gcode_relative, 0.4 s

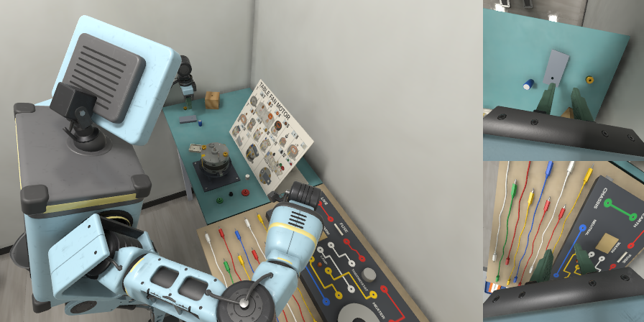R 496 -355 1013, -1 -1 -100, 86 52 -1, 42. L 519 497 928, 0 -1 -100, 19 98 -1, 32. Base. Camera 158 -608 1794, 35 56 -75, 87 -50 3

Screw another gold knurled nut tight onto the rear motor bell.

T2 G91 G1 X0.0 Y58.4 Z-28.9 A-0.3 B0.3 C23.5 S31.7
